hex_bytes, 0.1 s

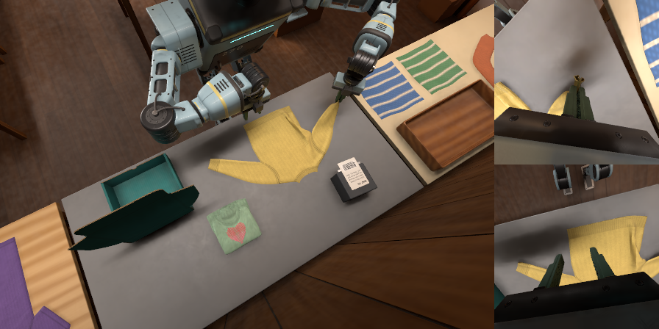R 40 823 505, 1 100 2, 87 -1 49, 50. L 415 872 615, 0 100 -1, 95 0 -32, 3. Base. Camera 956, 2 94 34, 100 -2 0

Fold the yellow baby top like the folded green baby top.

8008008008008008008B9800800800800800800FFF800800800
